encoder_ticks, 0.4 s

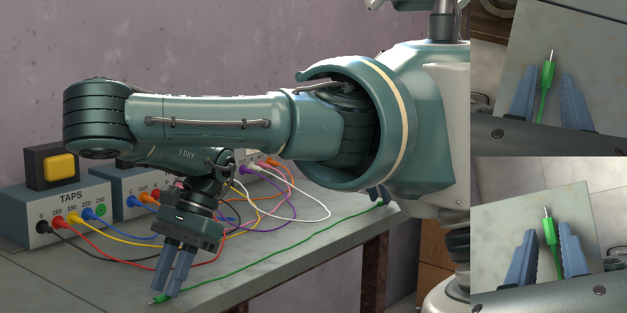R joints 105 52 -130 136 -108 94 -6, 299 -303 803, 1 -50 -87, -100 -1 0, 23. L joints 103 61 -127 137 -112 97 -11, 293 331 804, -1 50 -87, 100 2 0, 23. Torso joints 303. Base. Camera -443 943 1253, 67 -70 -24, -72 -69 0
3242,2642,572,3595,821,3117,1977,23,3217,2739,599,3606,779,3152,1923,23,303,0,0,2048

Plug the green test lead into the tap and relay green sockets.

3224,2654,571,3591,796,3114,1971,23,3207,2745,589,3601,757,3143,1917,23,303,0,0,2048
